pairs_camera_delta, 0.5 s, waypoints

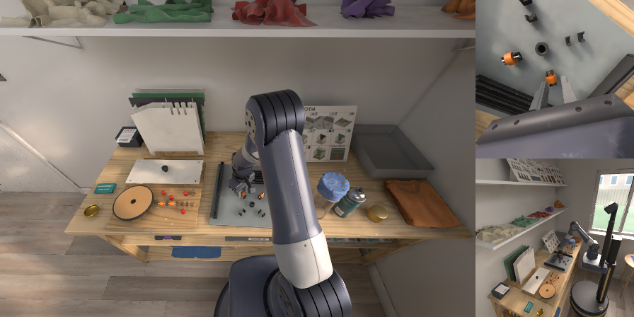R 18 155 842, 0 67 75, -73 51 -45, 27. Base. Head 0 49. Camera 786, 0 -66 -75

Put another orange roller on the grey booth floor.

position x=-196 y=+11 z=-42 rotation rx=-1.5 ry=-18.0 rz=-21.3 | base forward=+0 left=+0 turn_left=+0.0
